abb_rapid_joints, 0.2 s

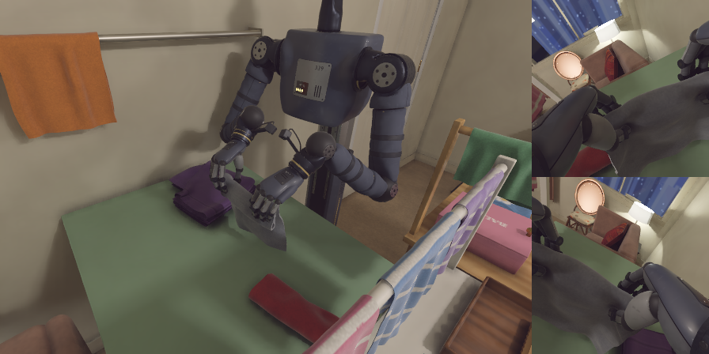R joints 21 17 -49 126 -7 -91 62, 459 -23 988, 20 22 -96, 98 -12 17, 21, tips 16 30 124, 21 66 126, 4 66 125, -12 62 122, -27 62 109. L joints 6 14 -15 129 16 -81 22, 475 116 989, 14 -26 -96, -98 12 -17, 10, tips 17 -38 123, 21 -63 125, 4 -63 125, -13 -59 122, -28 -60 109. Torso joints 789. Base. Camera 905 490 1441, -65 -55 -53, -66 75 3
T_ROB_R: MoveAbsJ [20.7,16.5,-48.9,126.2,-6.8,-91.3,62.2], vmax, fine, tool0;
T_ROB_R: g_MoveTo 21.1;
T_ROB_R: Set_thumb [16.3,29.8,124.2];
T_ROB_R: Set_index [20.5,66.1,125.8];
T_ROB_R: Set_middle [4.0,65.9,125.1];
T_ROB_R: Set_ring [-12.2,61.7,121.9];
T_ROB_R: Set_little [-27.3,62.0,109.2];
T_ROB_L: MoveAbsJ [6.0,13.8,-15.1,128.5,15.6,-80.7,22.3], vmax, fine, tool0;
T_ROB_L: g_MoveTo 10.1;
T_ROB_L: Set_thumb [16.9,-37.9,122.6];
T_ROB_L: Set_index [21.3,-63.4,125.3];
T_ROB_L: Set_middle [4.4,-62.8,125.0];
T_ROB_L: Set_ring [-12.6,-59.0,121.6];
T_ROB_L: Set_little [-27.5,-60.1,109.0];
Set_torso [789.2];
Set_base [0.0,0.0,0.0];

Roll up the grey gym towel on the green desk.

T_ROB_R: MoveAbsJ [24.4,16.4,-46.5,121.0,-2.0,-88.9,61.4], vmax, fine, tool0;
T_ROB_R: g_MoveTo 6.2;
T_ROB_R: Set_thumb [15.8,39.3,121.7];
T_ROB_R: Set_index [20.5,59.6,123.8];
T_ROB_R: Set_middle [4.1,64.0,124.3];
T_ROB_R: Set_ring [-12.5,60.4,121.5];
T_ROB_R: Set_little [-27.3,62.6,109.2];
T_ROB_L: MoveAbsJ [11.4,12.6,-15.3,122.2,16.7,-80.6,21.5], vmax, fine, tool0;
T_ROB_L: g_MoveTo 0.6;
T_ROB_L: Set_thumb [16.4,-48.7,118.7];
T_ROB_L: Set_index [20.6,-55.0,123.0];
T_ROB_L: Set_middle [4.6,-58.2,123.1];
T_ROB_L: Set_ring [-12.5,-58.4,121.6];
T_ROB_L: Set_little [-27.5,-60.7,109.0];
Set_torso [788.2];
